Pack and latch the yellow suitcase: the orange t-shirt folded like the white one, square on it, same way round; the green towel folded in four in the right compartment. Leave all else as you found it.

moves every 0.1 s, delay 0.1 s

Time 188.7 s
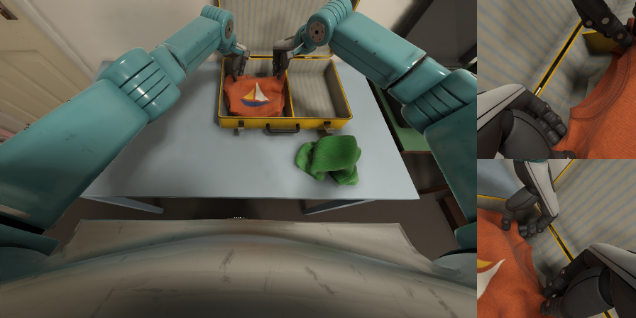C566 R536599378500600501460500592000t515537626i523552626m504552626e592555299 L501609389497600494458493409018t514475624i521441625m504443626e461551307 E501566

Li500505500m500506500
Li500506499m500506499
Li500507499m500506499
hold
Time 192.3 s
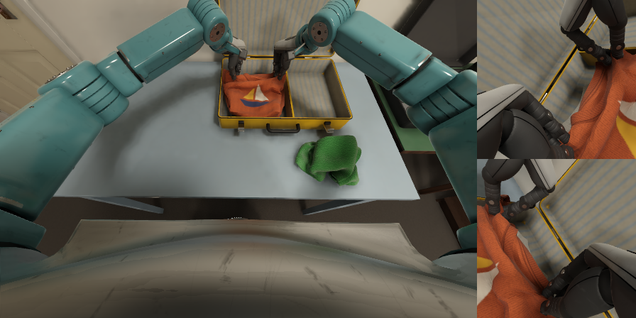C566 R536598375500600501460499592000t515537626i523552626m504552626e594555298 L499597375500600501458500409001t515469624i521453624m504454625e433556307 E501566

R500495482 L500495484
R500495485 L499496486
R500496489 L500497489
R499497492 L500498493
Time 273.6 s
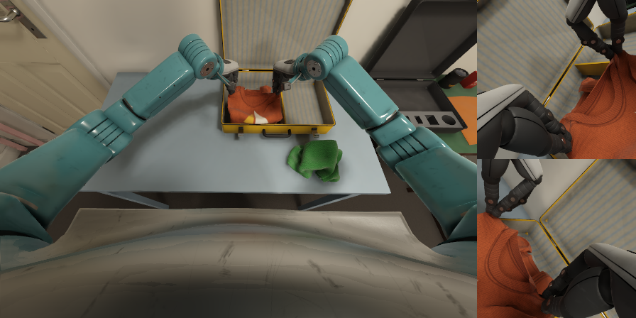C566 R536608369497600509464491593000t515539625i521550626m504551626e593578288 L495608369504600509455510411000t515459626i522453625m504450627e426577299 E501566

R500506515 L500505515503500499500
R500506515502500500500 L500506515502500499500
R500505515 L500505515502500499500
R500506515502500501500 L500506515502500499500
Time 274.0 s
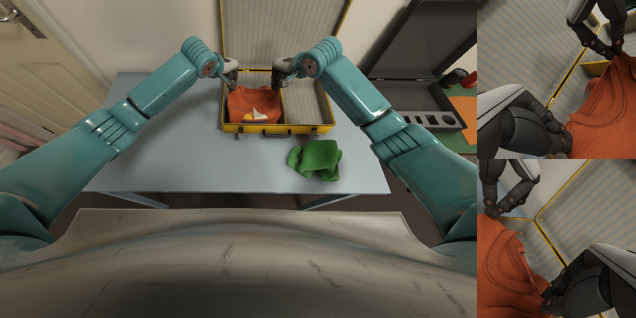C566 R536610375496599511464489593000t515539625i521550626m504551626e590578290 L495611376506599512455513412000t515459626i522453625m504450627e428576300 E501566

R500505515 L500505515503500499500
R500505514 L499505514
R501504512501500500500 L499504512502500499500
R500503509 L500504509
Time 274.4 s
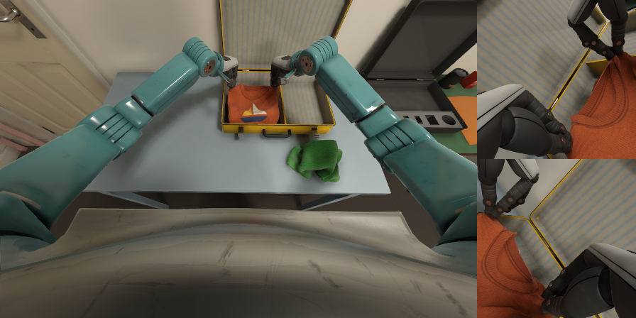C566 R536613381495599512464487593000t515539625i521550626m504551626e587577292 L495613382507599515455516412000t515459626i522453625m504450627e431576301 E501566

R500502506501500500500 L500503506501500499500
R500501503 L500501503
R500501501
hold
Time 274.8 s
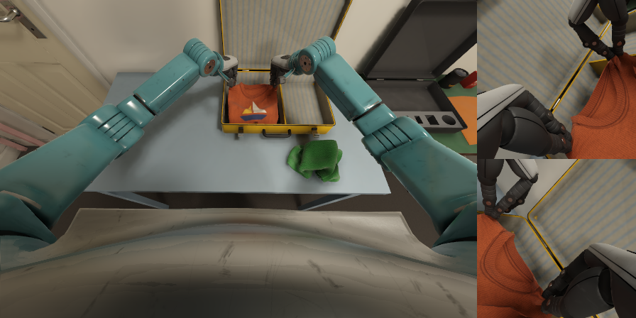C566 R536613383495599513464486592000t515539625i521550626m504551626e585577293 L495614384508598516455518412000t515459626i522453625m504450627e432575301 E501566

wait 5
R500501501 L500501502
R500503503501500501500 L500503503501500500500
R500505506502500501500 L500504505502500499500
R500506507502500501500 L500506507502500499500
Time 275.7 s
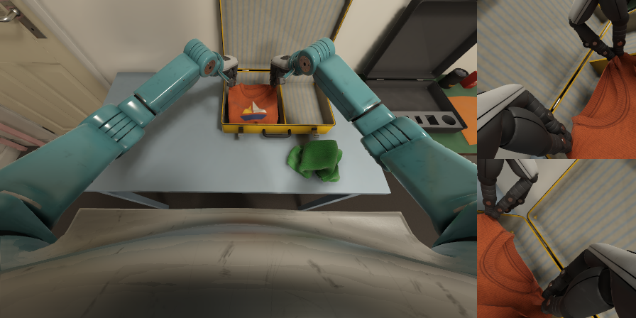C566 R536614384495599514464485592000t515539625i521550626m504551626e585577293 L495614385508598517455518413000t515459626i522453625m504450627e433575301 E501566

R499507509502500501500 L500508509503500499500
R499508510503500501500 L501508510503500498500
R500509511503500501500 L500509511503500498500
R500509511503500501500 L500509511503500499500
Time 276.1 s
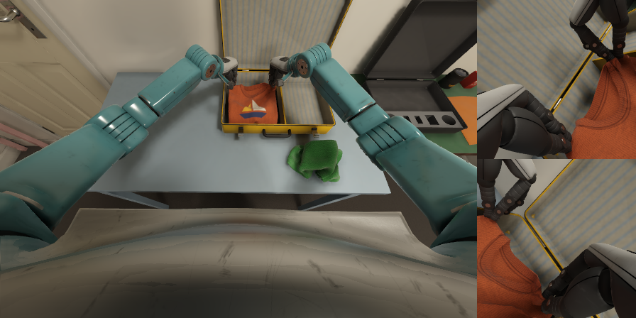C566 R536617388494598517465482592000t515539625i521550626m504551626e583577294 L496618389510597520456523413000t515459626i522453625m504450627e435576301 E501566

R500508511503500501500 L501509511503500499500
R500508510503500501500 L500509510503500498500
R500508509 L500508509503499498500
R499507508502500501500 L500507508503499499500
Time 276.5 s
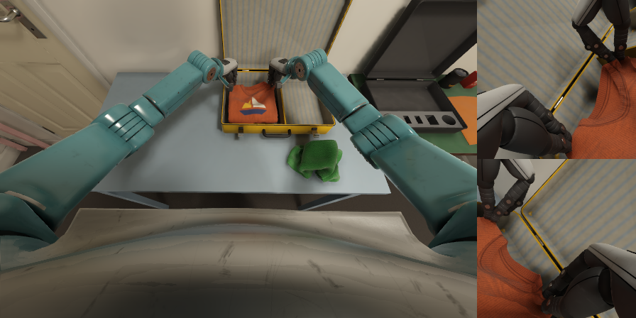C566 R536621392492597521465478591000t515539625i521550626m504551626e579577295 L496621393512596524456527414000t515459626i522453625m504450627e438575302 E501566

R500505507 L500505507
R500503505 L500503505501500500500
R500502503501500500500
hold
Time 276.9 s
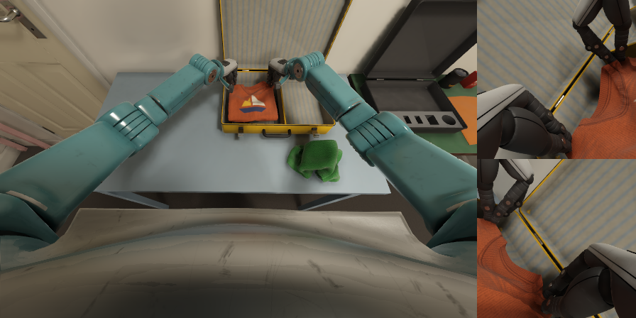C566 R536623395491597522465476591000t515539625i521550626m504551626e577577296 L496623396513596526457529415000t515459626i522453625m504450627e441575302 E501566

hold
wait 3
R500501500 L500502502501500499500
R499502499 L500504504502500499500
R499503499 L501505505502500499500
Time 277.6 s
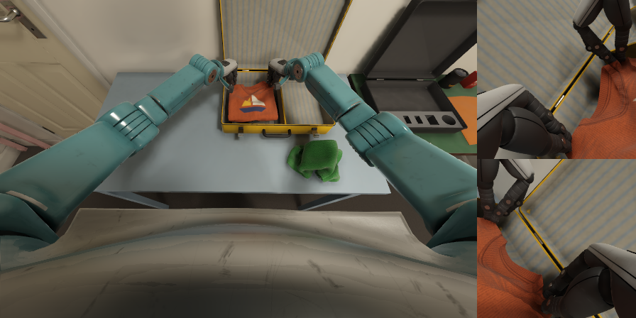C566 R536623395492597523465476590000t515539625i521550626m504551626e577577296 L496623396513595527457530415000t515459626i522453625m504450627e441575302 E501566

R499504500 L501504505502500499500
R500504500 L501504505503500499500
R499503500 L500504505
hold
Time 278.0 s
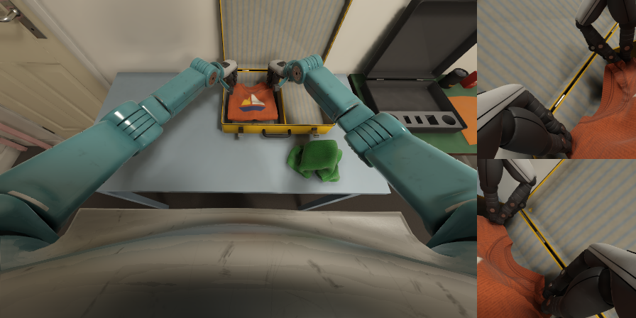C566 R536625395491597523465476590000t515539625i521550626m504551626e576577296 L496625398515594530458533416000t515459626i522453625m504450627e444574302 E501566

hold
hold
hold
L501500501
hold
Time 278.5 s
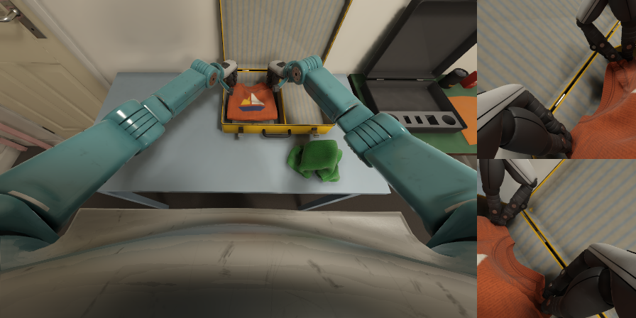C566 R536625395491597523465476590000t515539625i521550626m504551626e576577296 L496626399515594531458534416000t515459626i522453625m504450627e445574302 E501566

hold
L500500500
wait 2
Rt501513496i499492497m500497498 Lt501486495i498506497m500506496
Rt501505498i499500499m500503499 Lt500495498i500496501m500499498
Rt500495499i500509500m500510499 L500499501t500506499i500488501m500490498
Rt500490499i500514501m500512500 Lt501509498i500486501m500490498
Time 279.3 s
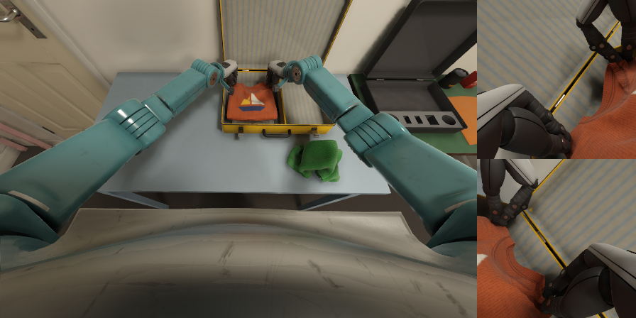C566 R535625395491597523465476590000t515539625i521552626m504553625e576577296 L496626399515594531458534416000t514460626i521451625m504449626e445573303 E501566

Rt501489500i500514500m500510501 Lt501511500i500487501m500488500
Rt500493500i500507499m500505500 Lt500508500i500492500
Rt500498500i500501499 Lt500504500
Lm500499500
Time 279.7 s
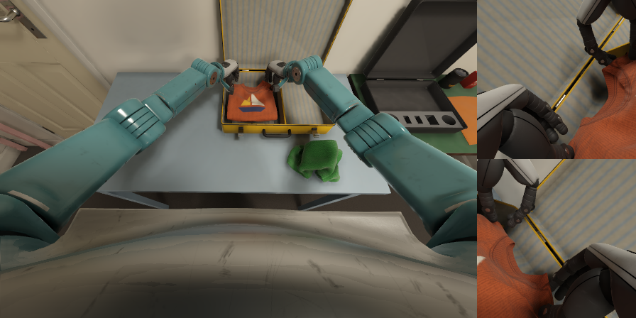C566 R536625395491597523465476590020t515529624i521565625m504564625e576577296 L497625400515594531458534416017t515469625i522437626m504436625e446573303 E501566

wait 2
R500499501
hold
R500499501
L500499500
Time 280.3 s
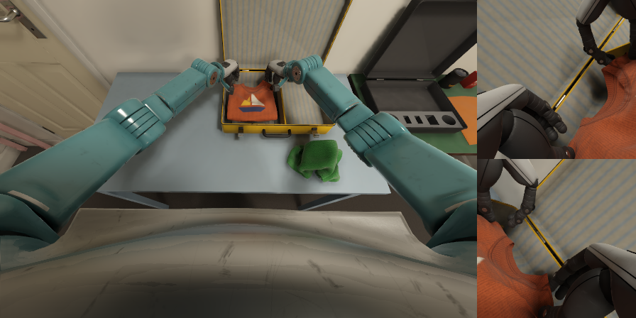C566 R536625395491597523465476590020t515529624i521564625m504565625e576577296 L497625399515594531458534416020t515471624i522436626m504435625e446573303 E501566

R500499500
R500499500 L500499501
R501499501
hold
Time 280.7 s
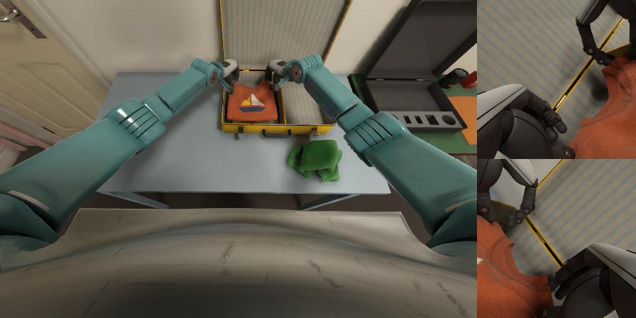C566 R536624395491597523465476590020t515529624i521564625m504565625e576577296 L496625400515594531458534416020t515471624i522436626m504435625e446573303 E501566

hold
hold
R500496499 L500495500
R500491499 L500490500
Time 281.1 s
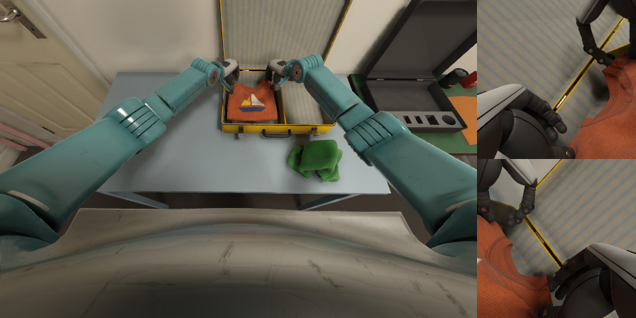C566 R536624396491597523465476590020t515529624i521564625m504565625e576577296 L497624400515594531458534416020t515471624i522436626m504435625e445573303 E501566

R501485499 L499485498
R502480497 L498481496500501500500
R503479494499496500500 L496479493499504500500
R505480491498493499500 L494479490498507501500e476495503
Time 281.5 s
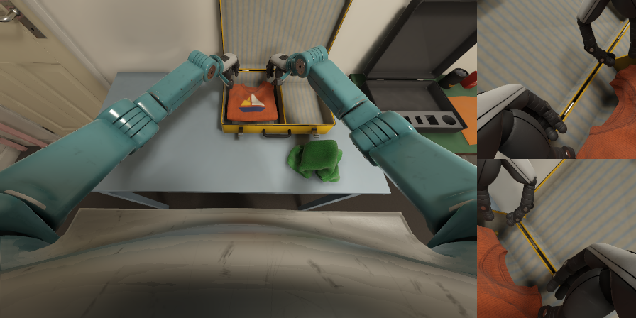C566 R536617395491597523464476590020t515529624i521564625m504565625e578576296 L496618399515594530457534416020t515471624i522436626m504435625e442573303 E501566

R509482486497490498500 L492482485496509502500
R512485481497489498500 L490484480495511503500
R514488478497488499500 L489487476495511503500
R515490476497488499500 L487488476496511503500
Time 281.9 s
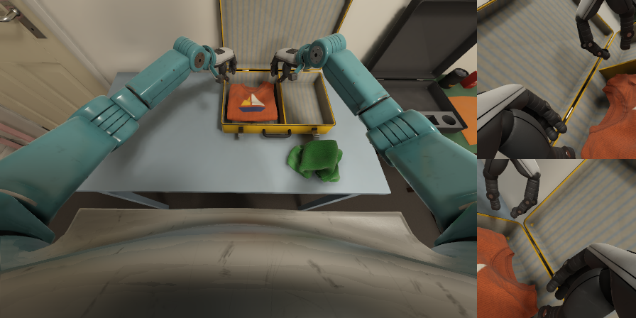C566 R540611388491598518451480585020t515529624i521564625m504565625e586574295 L492611391515596524445528421020t515471624i522436626m504435625e431571303 E501566

R515490476496489498500 L486490476495510503500
R516491477496489498500 L485491477494510504500
R517493478496489498500e522492491 L484492478494509505500
R518494478497490497500 L484493479494508505500
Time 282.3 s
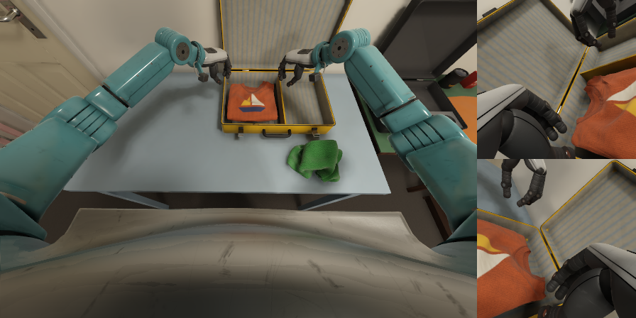C566 R547606378491599512438485577020t515529624i521564625m504565625e596573291 L486607381513598515433520429020t515471624i522436626m504435625e420570301 E501566

R517495480497492497500 L485495481495507504500
R514496482497493498500 L486496484496506503500
R511498487498495499500 L489498488497504503500
R508499491498496499500 L492498492498503502500
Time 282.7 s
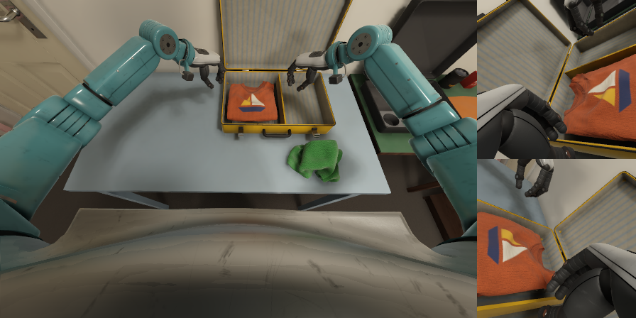C566 R553604369494600508429490569020t515529624i521564625m504565625e603570287 L480605373508599508425511434020t515471624i522436626m504435625e413568300 E501566

R504500495 L496499496
hold
R500500500 L500501500499500500500
hold
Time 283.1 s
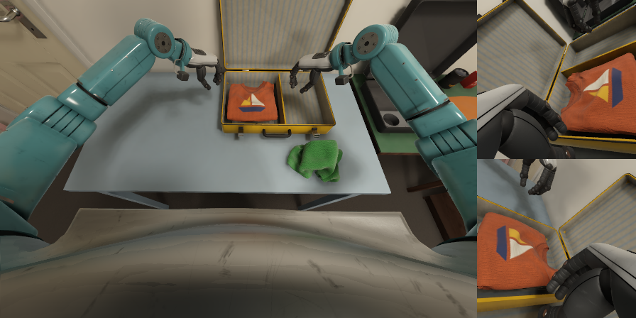C566 R555604368494600506427491568020t515529624i521564625m504565625e605569286 L478604372507600507424510436020t515471624i522436626m504435625e411568299 E501566

hold
R504499496t500495500i500505500m500505500 L503499496t500505500i500495500m500495500
R508498491500501500500 L506498492500501501500
R514497484499502499500 L511498486499502502500
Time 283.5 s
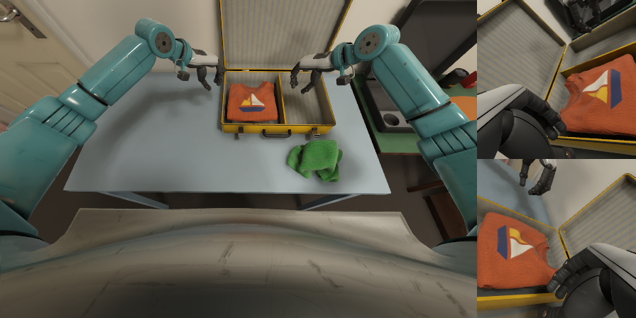C566 R556604366494600506427492568025t515527624i521567625m504567625e606569285 L479604371507600506424509436025t515473624i522434626m504433625e411568299 E501566

R519496479499502499500 L515498481
R523496474498503499500 L520498476499502502500
R526496470498503498500 L523499472498503502500
R527497468498503498500 L526499471498503502500e505500502
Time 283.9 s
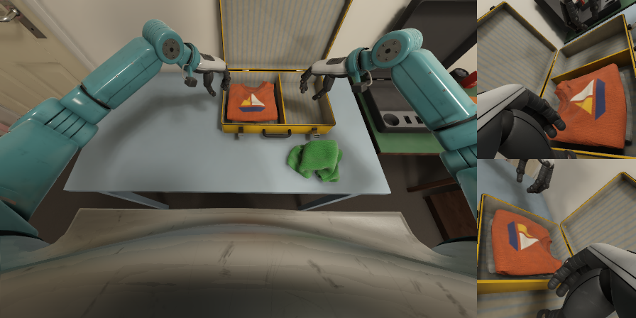C566 R564602357496600505430494571030t515525624i521569625m504569625e614568278 L486603362504600505422506438029t515476624i522431626m504431625e411568299 E501566

R526499468497503498500 L527499471498503502500
R525499468497503498500 L528499470498503502500
R524500467498503498500 L529500470498503502500
R524500467498504499500 L529501470498503502500
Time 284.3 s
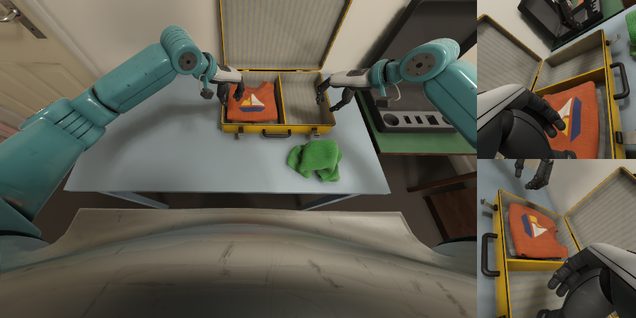C566 R575602344499600502433498574030t515525624i521569625m504569625e624564265 L497603350501600502419502441030t515476624i522431626m504431625e414569300 E501566

R523501467499503499500 L530502470499503501500
R522503468499503500500 L530504471500503500500
R520506469499503500500 L529506471
R519508469500503500500 L530509472500502500500
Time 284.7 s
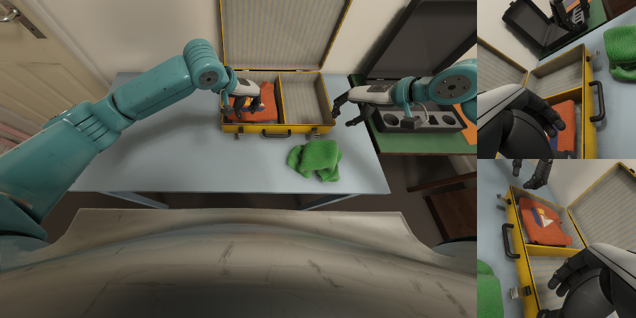C566 R585603328500600500437500578030t515525624i521569625m504569625e634549247 L510605336500600501417501445030t515476624i522431626m504431625e423573301 E501566

R518509470500503500500 L530510473500503500500
R517510470499503500500 L531511473499503500500
R516511472499503500500 L530512474499503500500
R514510475500503500500 L527512477500502500500
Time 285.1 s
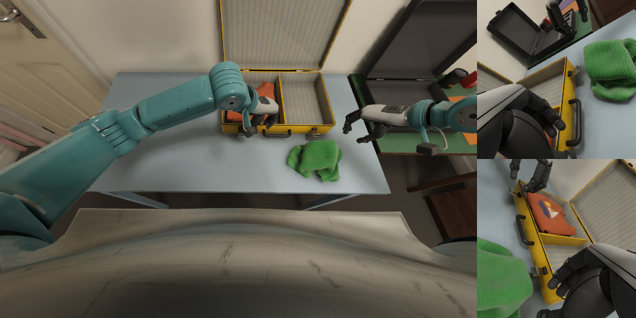C566 R592607316501600500440500580030t515525624i521569625m504569625e636530238 L523609325500600500415500448030t515476624i522431626m504431625e432577300 E501566

R512509478 L523511480
R508507483500501500500 L518508485500501500500
R505506489 L513506490
R502503494 L507503495500501500500
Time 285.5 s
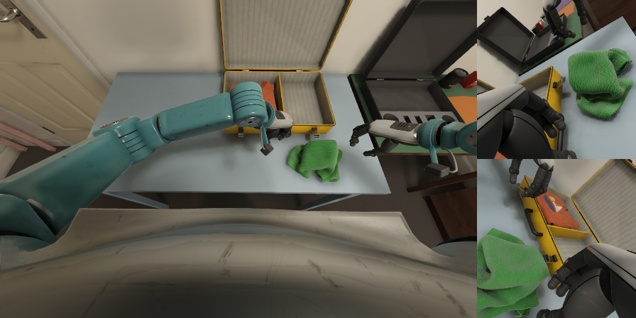C566 R596610309501600501442500582030t515525624i521569625m504569625e635522236 L530613318500600500414500449030t515476624i522431626m504431625e438580299 E501566

R501501498
R500500500500501500500 L500500500
hold
hold
